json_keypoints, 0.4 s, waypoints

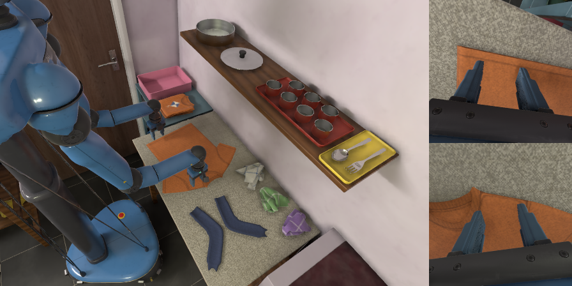R 495 -181 55, 0 0 -100, -99 -13 0, 50. L 444 214 54, 0 0 -100, 99 17 0, 50. Base. Camera 138 -785 1147, 39 54 -75, 85 -52 7
{"right": {"points": [495.3, -180.8, 175.1, 530.2, -176.2, 55.1, 460.4, -185.7, 55.1]}, "left": {"points": [444.7, 213.0, 174.2, 478.7, 219.5, 54.1, 409.6, 207.6, 54.3]}, "base": [0.0, 0.0, 0.000]}

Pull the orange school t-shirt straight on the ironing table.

{"right": {"points": [494.3, -180.6, 172.8, 529.4, -175.9, 52.9, 459.6, -185.4, 52.7]}, "left": {"points": [441.0, 207.8, 169.9, 475.3, 213.4, 49.8, 405.9, 203.4, 50.0]}, "base": [-0.1, -0.1, 0.000]}
